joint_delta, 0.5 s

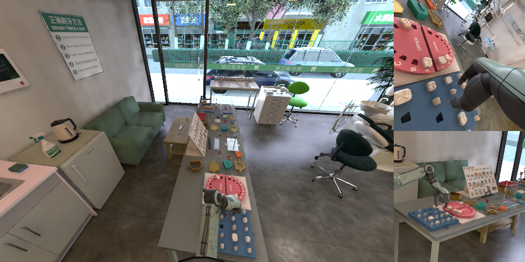R joints 6 0 105 -35 -88 43, 499 -157 77, -17 -11 -98, 54 -84 0, 25, tips 20 25 149, 20 87 150, 8 52 89, -14 48 80. Torso joints 819. Base. Head 5 36. Camera 117 8 939, 81 7 -59, 8 -100 0

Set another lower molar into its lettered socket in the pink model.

R520481504452358694499t500500500i500500500m500500500r500500499 B500500500
